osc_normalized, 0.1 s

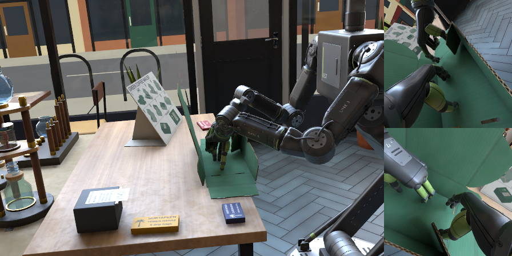R 487 -88 814, 1 27 -96, 100 -2 0, 67, tips 14 7 124, 24 89 126, 6 89 125, -10 40 67, -22 39 59. L 515 38 798, 15 0 -99, -10 99 -2, 67, tips 15 -6 124, 23 -87 125, 6 -88 125, -10 -41 64, -21 -40 58. Base. Camera 641 1320 1329, -3 -96 -29, -100 5 -7

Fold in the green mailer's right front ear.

[-0.024, 0.021, -0.006, 0.000, 0.000, 0.000, -0.41, 0.000, 0.000, 0.000, 0.000, 0.000, 0.000, 0.000, 0.000, 0.000, 0.000, 0.000, 0.000, 0.000, 0.000, 0.000, 0.000, 0.000, 0.000, 0.000, 0.000, 0.000, -0.42, 0.000, 0.000, 0.000, 0.000, 0.000, 0.000, 0.000, 0.000, 0.000, 0.000, 0.000, 0.000, 0.000, 0.000, 0.000, 0.000, 0.000, 0.000]
